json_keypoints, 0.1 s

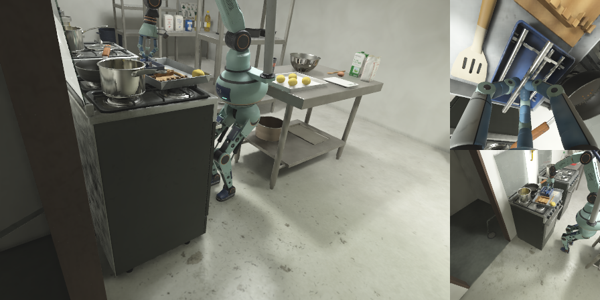R 509 -48 1008, 17 3 -98, 98 12 18, 5, tips 0 -17 146, 6 4 145, -6 4 146. Base. Camera 1078 1317 1314, -56 -67 -49, -80 60 10
{"arm": {"points": [488.7, -51.9, 1125.9, 497.1, -49.4, 1005.6, 521.8, -46.3, 1010.0], "thumb": [0.0, -17.3, 146.4], "index": [6.0, 4.1, 145.5], "middle": [-6.2, 4.1, 146.0]}, "base": [0.0, 0.0, 0.000]}

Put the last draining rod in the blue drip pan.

{"arm": {"points": [491.4, -51.0, 1123.2, 500.4, -48.8, 1003.2, 520.0, -46.4, 1006.4], "thumb": [0.0, -8.3, 142.7], "index": [-2.8, -2.1, 140.7], "middle": [3.3, -2.0, 139.9]}}
